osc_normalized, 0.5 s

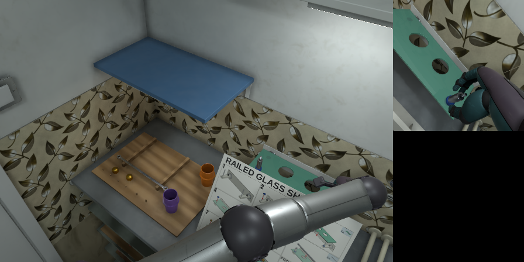R 710 -307 1042, 0 0 -100, 96 29 0, 28, tips 15 25 124, 24 68 125, 6 69 125, -10 41 63, -22 40 57. Base. Camera 24 -288 1834, 59 44 -68, 60 -80 0

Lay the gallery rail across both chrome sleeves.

[0.002, -0.001, 0.087, 0.000, 0.000, 0.000, 0.60, -0.001, 0.049, -0.013, -0.006, -0.024, -0.006, 0.000, -0.019, -0.006, 0.001, -0.007, 0.007, -0.002, 0.005, -0.007, 0.000, 0.000, 0.000]
